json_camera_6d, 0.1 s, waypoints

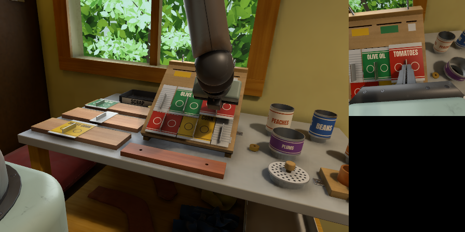R 125 -37 675, 21 28 94, 95 16 -26, 2. Base. Camera 326, 6 -94 -34
{"arm": {"position": [0.125, -0.037, 0.675], "rotation": [0.226, -0.947, 0.229, 0.951, 0.163, -0.263], "gripper": 0.002}, "base": [0.000, 0.000, 0.000]}

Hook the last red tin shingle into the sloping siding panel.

{"arm": {"position": [0.127, -0.033, 0.681], "rotation": [0.226, -0.947, 0.228, 0.951, 0.163, -0.264], "gripper": 0.000}, "base": [0.000, 0.000, 0.000]}
